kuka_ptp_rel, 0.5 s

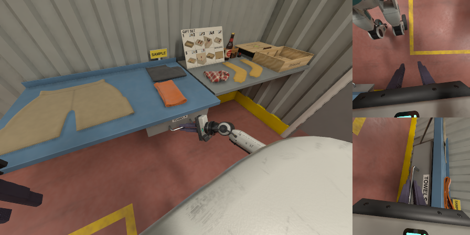R joints -14 39 1 102 -107 32 -112, 507 -308 731, 77 41 -50, 57 -7 82, 12. L joints 97 60 -83 125 100 -99 65, 360 238 947, 0 0 -100, 1 100 0, 45. Torso joints 311. Base. Head -32 46. Camera 140 -43 1281, 59 -37 -72, -52 -85 0

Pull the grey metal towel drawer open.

R: PTP_REL {A1 -7.74, A2 -0.57, A3 3.37, A4 5.20, A5 -0.10, A6 -1.57, A7 -0.71}
R: GRIP(9.5)
L: PTP_REL {A1 -0.16, A2 0.04, A3 -0.10, A4 0.05, A5 -0.20, A6 0.16, A7 -0.03}
SET_torso({t1 1.4})
